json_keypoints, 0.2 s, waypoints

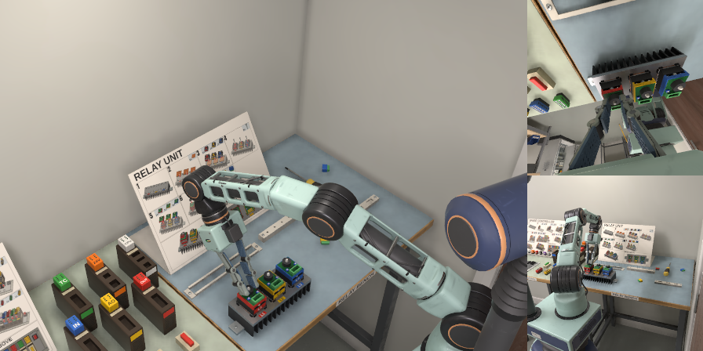R 486 225 118, -54 -9 -83, 16 -99 0, 22. Base. Camera -337 883 1382, 58 -49 -65, -62 -78 4
{"arm": {"points": [551.1, 236.0, 218.1, 482.4, 245.8, 118.0, 489.1, 204.8, 118.0]}, "base": [0.0, 0.0, 0.000]}

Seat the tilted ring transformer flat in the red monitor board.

{"arm": {"points": [550.8, 235.4, 215.0, 482.4, 242.3, 115.0, 488.2, 206.5, 115.1]}}
